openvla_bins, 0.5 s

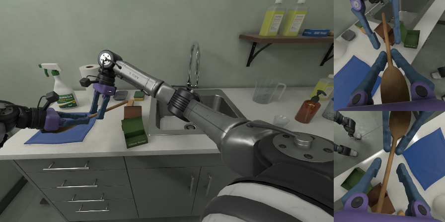R -280 7 568, -34 93 17, -73 -37 57, 40. L -313 31 538, 59 7 80, 73 37 -57, 9. Camera 1370, 0 -84 -54

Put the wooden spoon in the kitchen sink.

128 128 128 127 128 128 4 128 128 128 128 128 128 0
